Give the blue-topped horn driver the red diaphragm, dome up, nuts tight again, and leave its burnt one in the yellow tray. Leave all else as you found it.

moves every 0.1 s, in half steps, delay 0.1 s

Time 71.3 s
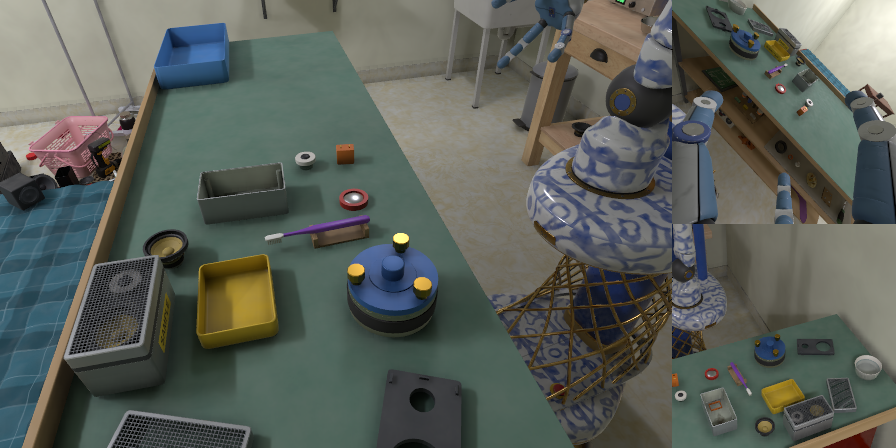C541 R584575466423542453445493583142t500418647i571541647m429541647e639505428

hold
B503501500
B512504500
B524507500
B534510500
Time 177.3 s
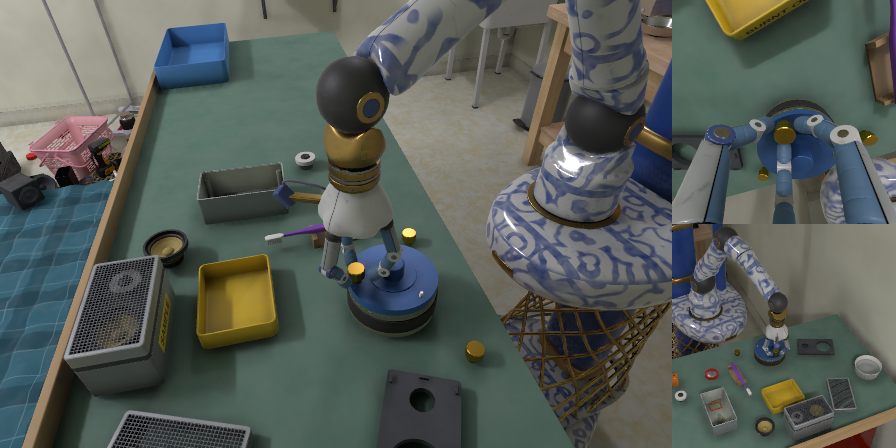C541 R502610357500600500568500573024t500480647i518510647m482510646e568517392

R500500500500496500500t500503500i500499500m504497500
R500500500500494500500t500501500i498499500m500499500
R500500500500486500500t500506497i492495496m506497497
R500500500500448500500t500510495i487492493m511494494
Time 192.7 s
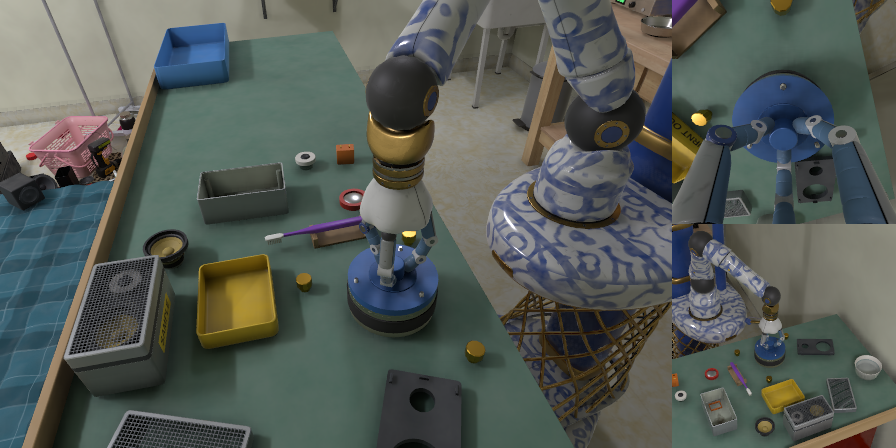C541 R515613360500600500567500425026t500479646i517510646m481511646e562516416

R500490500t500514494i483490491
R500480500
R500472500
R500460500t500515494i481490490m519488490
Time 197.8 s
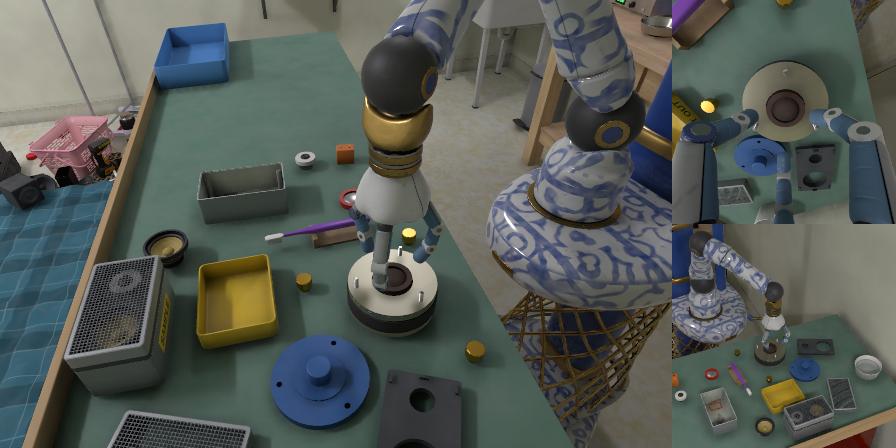C541 R515607359500600500567500426066t500459647i535521647m465520647e564515417

hold
hold
R500500500
hold
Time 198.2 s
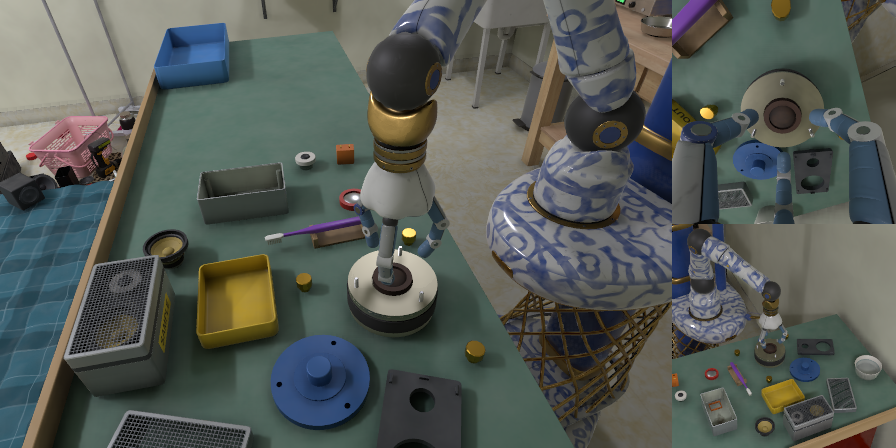C541 R516607360500600500567500426066t500459647i535521647m465520647e565515417

hold
hold
R500520500
R498538500
R498540500
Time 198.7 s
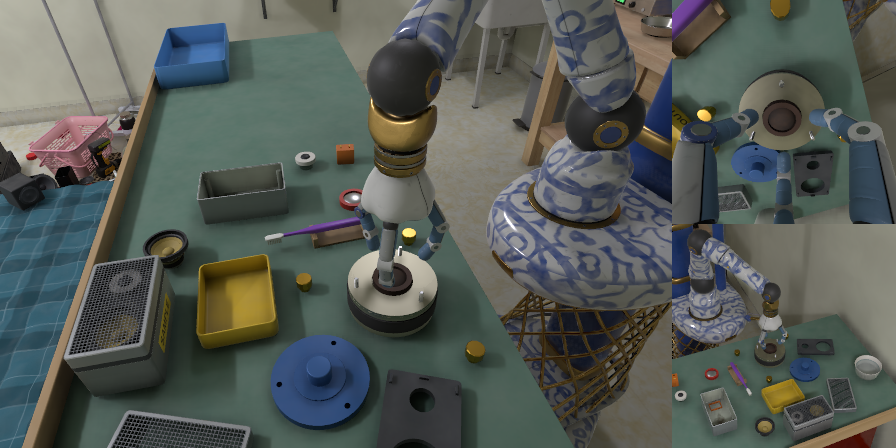C541 R515611360501600500567500426066t500459647i536521647m465520647e563516417

R500530500
R500522500
R500516500
R500510500
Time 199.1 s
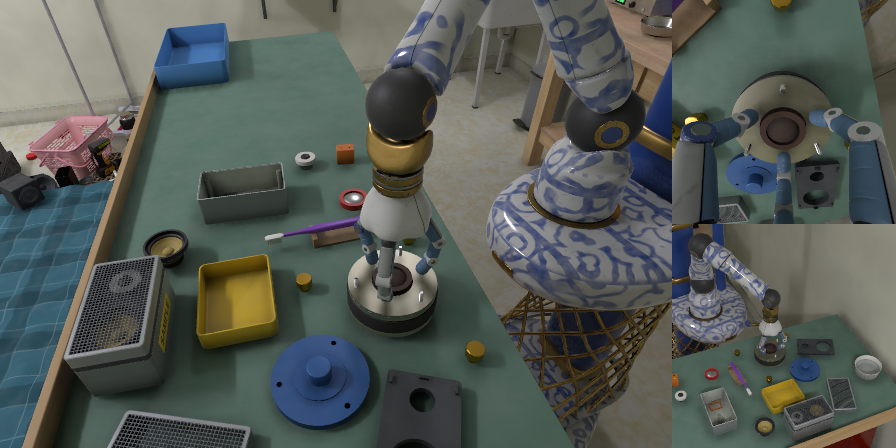C541 R515616360501600500567500426066t500459647i536521647m465520647e560518416

hold
hold
Rt500505500i496498500m505497500
hold
hold
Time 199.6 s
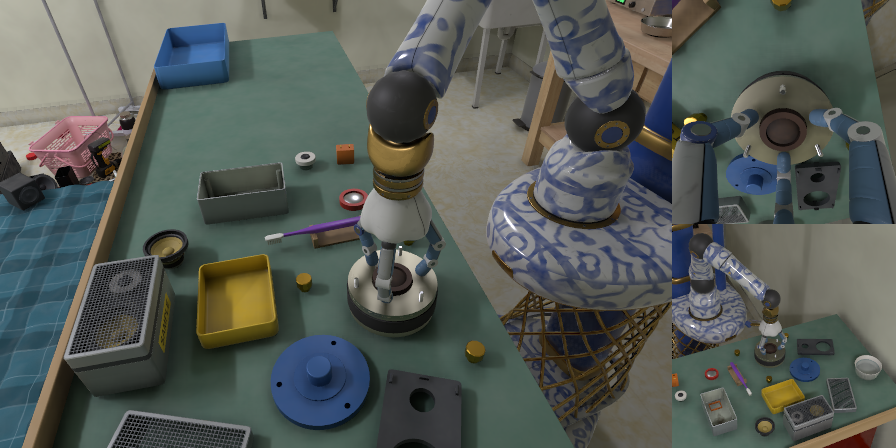C541 R515616360500600500567500426061t500461647i534520647m467519647e561518416

Rt500505500i496497500m505497500
Rt500505500i496497500m505497500
Rt500505500i496497500m505497500
Rt500505500i496498500m501499500
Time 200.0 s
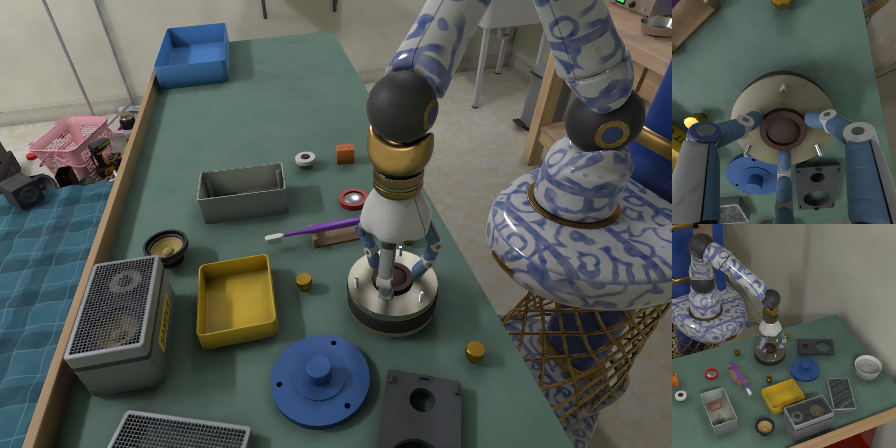C541 R515616360500600500567500426053t500465647i530517647m470518647e561518416

Rt500501500i498500500m502498499
Rt500504499i494497499m507495498
Rt500507498i491495497m510493496
R500502500m510494497
R500496500
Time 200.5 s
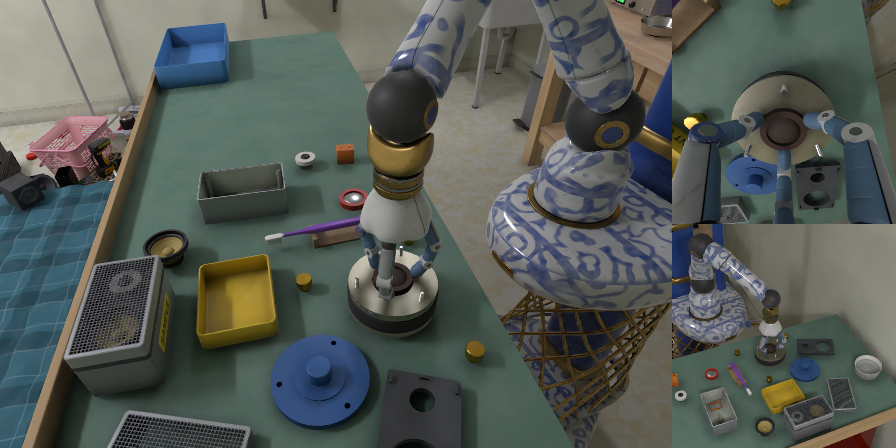C541 R515616360500600500567500426051t500466646i529517646m471517647e560518416

R500478502500506500500
R498456502500516500500
R480444501500528500500
R447448501500540500500
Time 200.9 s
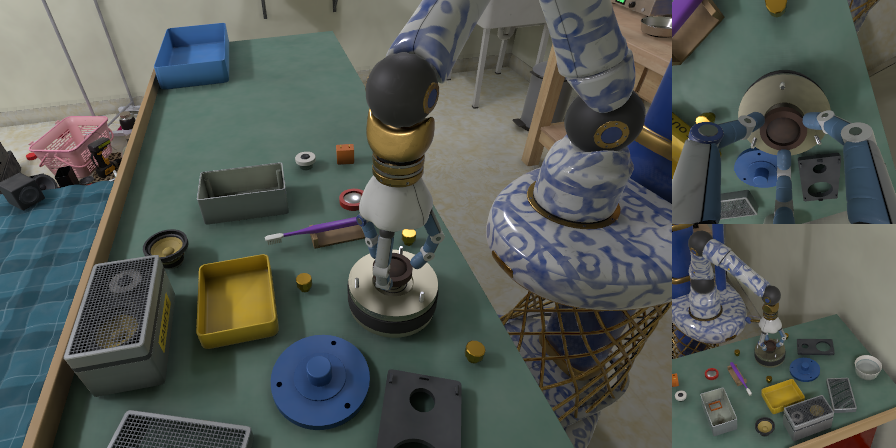C541 R514609360500600500558500418051t500466646i529516646m471517647e564516416

R421464502500544500500
R407486502500542500500
R403498504500540500500
R401502503500540502500
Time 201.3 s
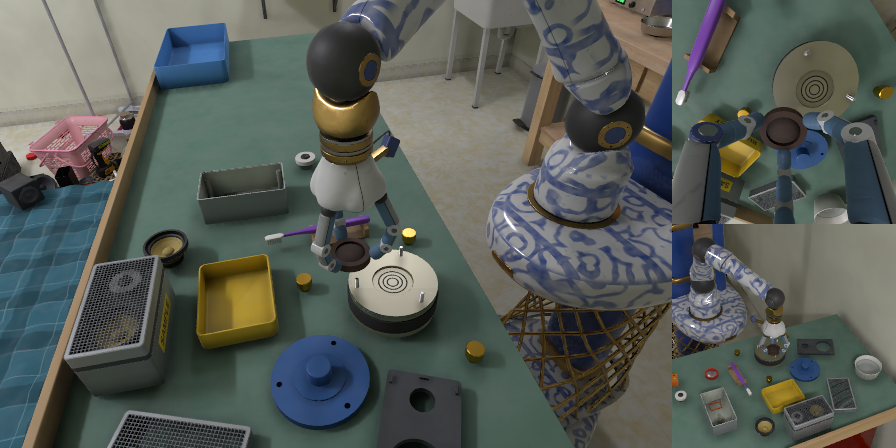C541 R495604360500600500530500404051t500466646i529516646m471517647e553523413

R401502503500540502500
R401502503500540502500
R399504503500540502500
R401506503500540502500
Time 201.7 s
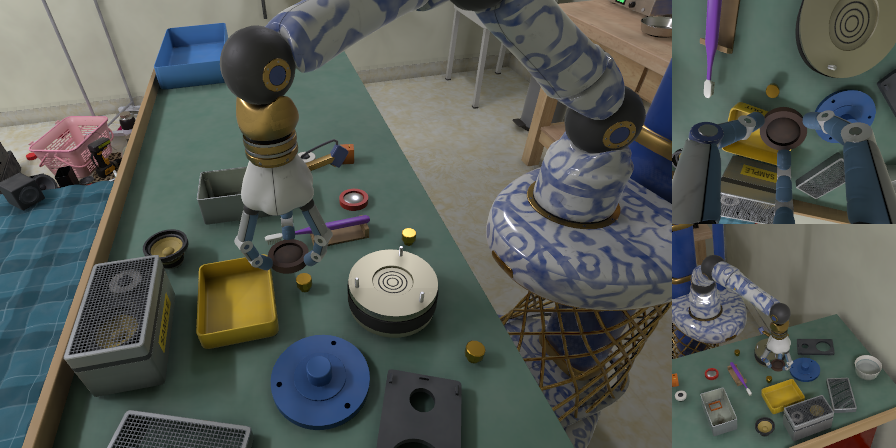C541 R474604361500600500500500400051t500466646i529516646m471517647e541535406

R413518503500540502500
R431538503500540502500
R455546502499534504500
R480542499500524502500
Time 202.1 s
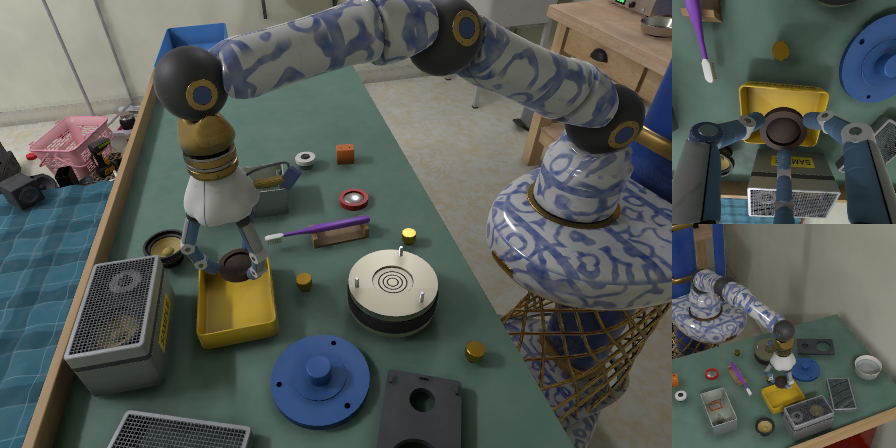C541 R459610361499600499472499404051t500466646i529516646m471517647e531551398

R494526499500514502500
R498512500i493495497m510496497
hold
hold
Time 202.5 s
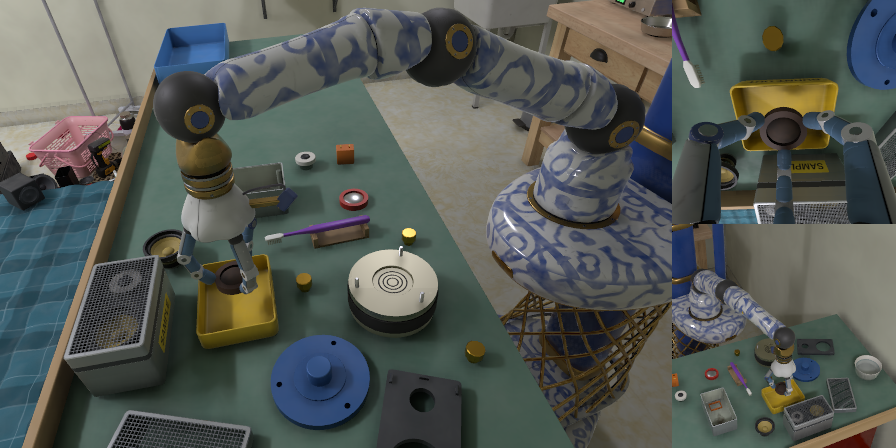C541 R458614361499600499466499406051t500466646i529516646m472517646e531552398

hold
Ri491495498m508495498
hold
hold
R508522499500496498500
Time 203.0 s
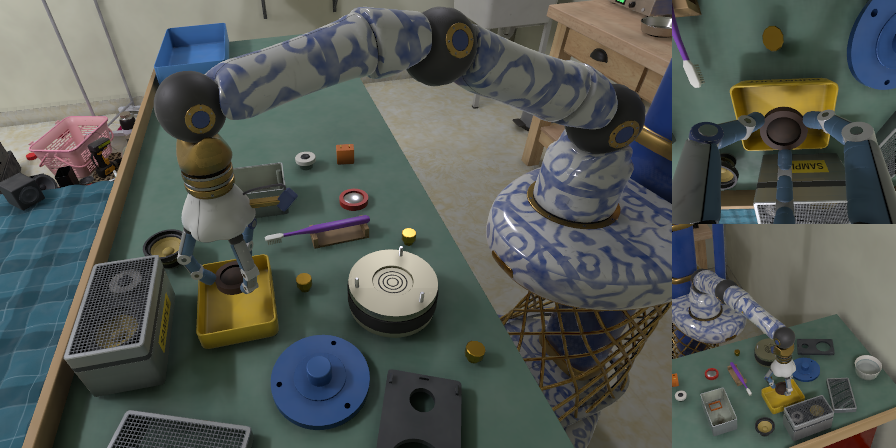C541 R458614361498600499466499406051t500466646i529516646m472517647e531552398

R512542498501492496500
R510548499
R504542501e493510511
R502534500
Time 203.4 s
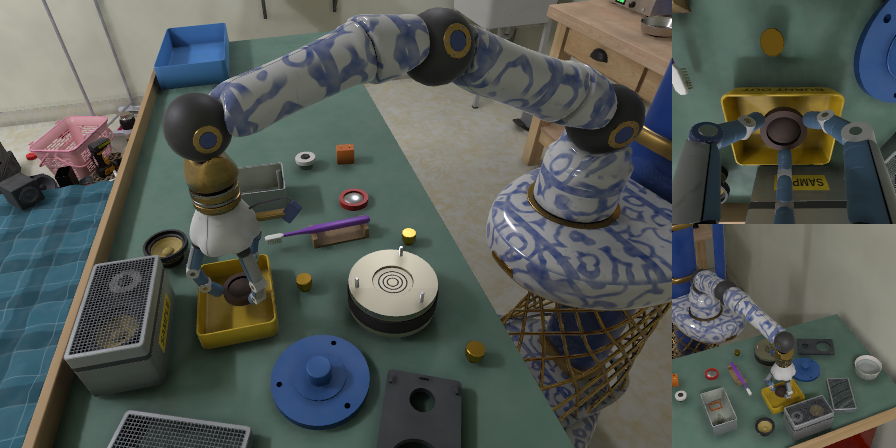C541 R460622361500600500470500405051t500466646i529516646m472517647e530553400

R500524500
R500510500
hold
hold
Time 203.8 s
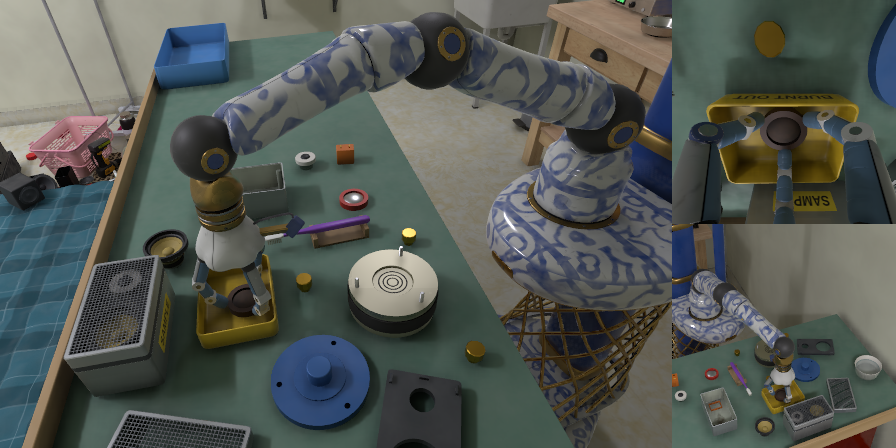C541 R460626361500600500470500405051t500466646i529516646m472517647e530554400

Ri491496497m508494497
R500500500500498500500t500505499i493497498m506495498
Rt500502500i498499500m502499500
Rt500499500i501500500m500501500
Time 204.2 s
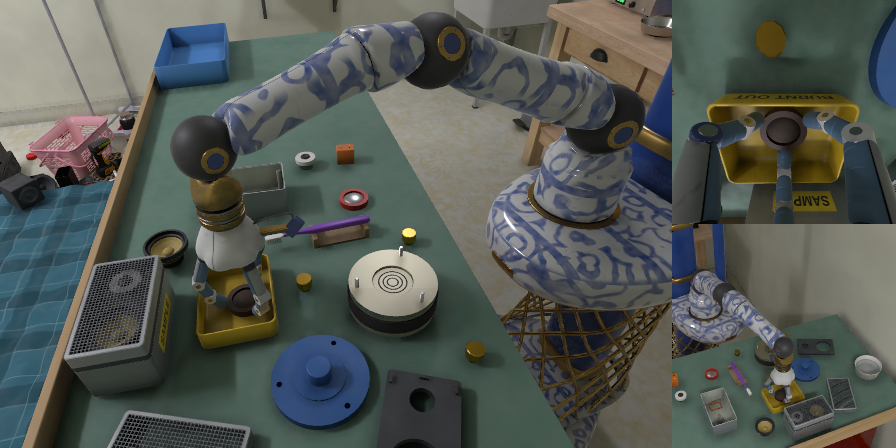C541 R460627361500600500471500404051t500466647i529516646m471517647e530554400

R500496500t500499500i502500500m499501500
R500490500t500498500i502501500m499501500
R500468500500498500500t500498500i502501500m498501500
R502442502500494502500t500496500i504503500m495503500
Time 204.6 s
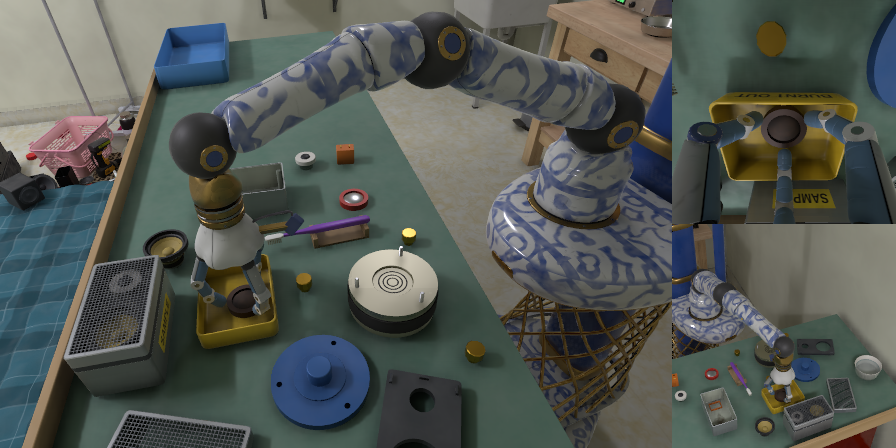C541 R460624361500600500471500404056t500464647i531517647m470518647e530553400

R510424513499490510500m496502500
R520422529497488520500m497501500
R531440542496488530500t500499500i501501500
R536466547496490534500
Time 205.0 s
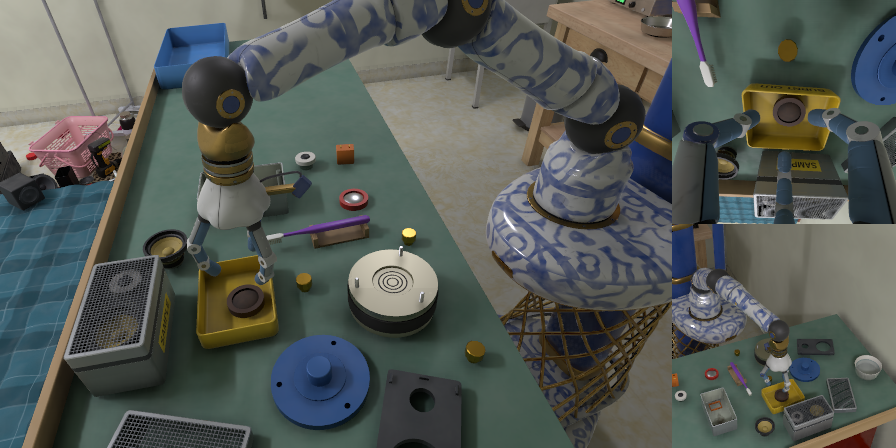C541 R463609366486599497479494402063t500461647i535519647m466520647e540536409

R538484549495492536500
R540490550495494536500
R543492554495494536500
R547492560498492534500
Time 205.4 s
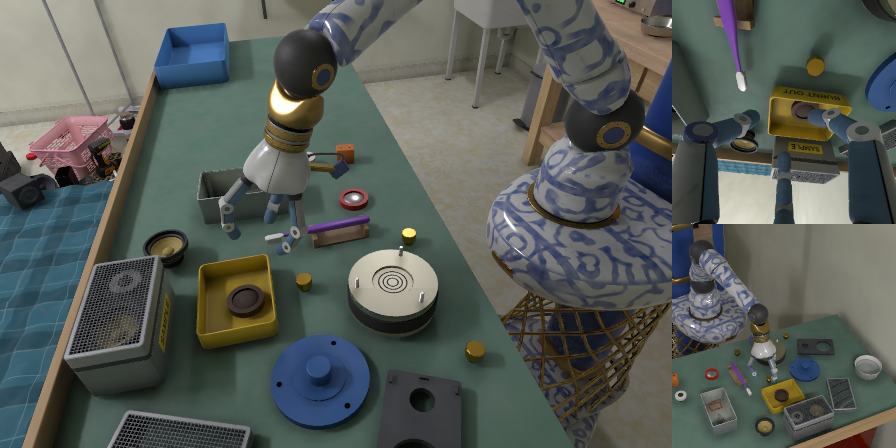C541 R471606377460591492487486402063t500460647i535520647m466520647e561518418

R553494571500490528500
R558496580501490520500
R559500586505490507500
R558502584507490489500
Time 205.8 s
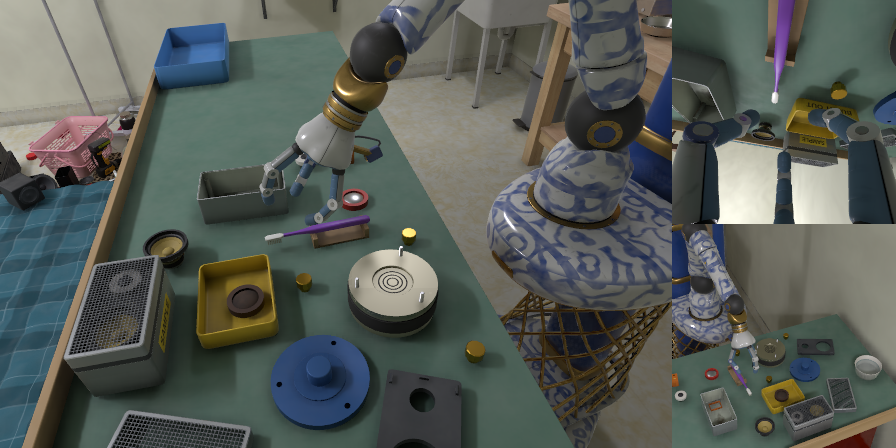C541 R482605394447584490497486401063t500460647i535520647m466520647e580509421

R551504575509490475500
R542506564510490467500
R535508555509492463500e483508534
R532508548509492461500e473512537
